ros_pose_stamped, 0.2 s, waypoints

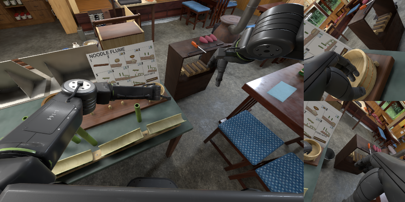R 468 -209 350, 0 0 -100, 100 0 0, 81, tips 13 -10 103, 18 89 104, 3 90 105, -11 90 102, -24 88 86. L 610 -16 47, 12 0 -99, -99 8 -12, 21, tips 14 -21 104, 18 -57 106, 5 -53 104, -10 -53 102, -24 -55 93. Base. Camera 129 1 629, 60 2 -80, 3 -100 0
right_pose: {position: {x: 0.4676, y: -0.2087, z: 0.3503}, orientation: {x: -0.707, y: -0.707, z: 0.000, w: 0.001}}
right_gripper: {position: 0.0806}
right_thumb: {thumb_x: 0.0125, thumb_y: -0.0104, thumb_z: 0.1033}
right_index: {index_x: 0.0177, index_y: 0.0890, index_z: 0.1043}
right_middle: {middle_x: 0.0033, middle_y: 0.0896, middle_z: 0.1053}
right_ring: {ring_x: -0.0105, ring_y: 0.0899, ring_z: 0.1022}
right_little: {little_x: -0.0237, little_y: 0.0878, little_z: 0.0858}
left_pose: {position: {x: 0.6100, y: -0.0162, z: 0.0473}, orientation: {x: -0.676, y: 0.734, z: -0.041, w: 0.045}}
left_gripper: {position: 0.0212}
left_thumb: {thumb_x: 0.0136, thumb_y: -0.0210, thumb_z: 0.1044}
left_index: {index_x: 0.0178, index_y: -0.0570, index_z: 0.1057}
left_middle: {middle_x: 0.0048, middle_y: -0.0525, middle_z: 0.1039}
left_ring: {ring_x: -0.0102, ring_y: -0.0532, ring_z: 0.1025}
left_little: {little_x: -0.0236, little_y: -0.0546, little_z: 0.0929}
base: {forward: 0.0000, left: 0.0000, turn_left: 0.000}

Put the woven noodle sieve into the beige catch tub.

right_pose: {position: {x: 0.4676, y: -0.2087, z: 0.3503}, orientation: {x: -0.707, y: -0.707, z: 0.001, w: 0.001}}
left_pose: {position: {x: 0.6082, y: 0.0108, z: 0.0934}, orientation: {x: -0.702, y: 0.710, z: -0.035, w: 0.043}}
left_gripper: {position: 0.0520}
left_thumb: {thumb_x: 0.0126, thumb_y: -0.0039, thumb_z: 0.1044}
left_index: {index_x: 0.0178, index_y: -0.0740, index_z: 0.1047}
left_middle: {middle_x: 0.0038, middle_y: -0.0725, middle_z: 0.1049}
left_ring: {ring_x: -0.0102, ring_y: -0.0702, ring_z: 0.1024}
left_little: {little_x: -0.0236, little_y: -0.0736, little_z: 0.0919}
base: {forward: 0.0000, left: -0.0001, turn_left: 0.000}
